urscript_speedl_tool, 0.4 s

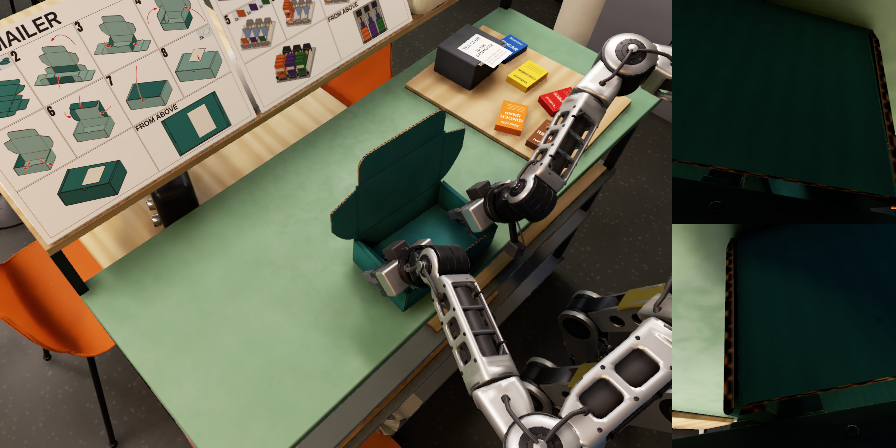R 238 901 682, -39 79 47, -78 0 -63, 9. L 79 903 552, -39 80 46, -78 -1 -63, 41. Base. Camera 925, 0 81 59, 100 0 0

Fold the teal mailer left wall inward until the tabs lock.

speedl(in_tool([0.000, 0.000, 0.000, 0.00, 0.00, 0.00]), a=5) # right
rq_move(255) # right
speedl(in_tool([-0.018, 0.026, -0.026, -0.01, 0.01, -0.01]), a=5) # left
rq_move(202) # left
set_base([0.000, 0.000, 0.000])
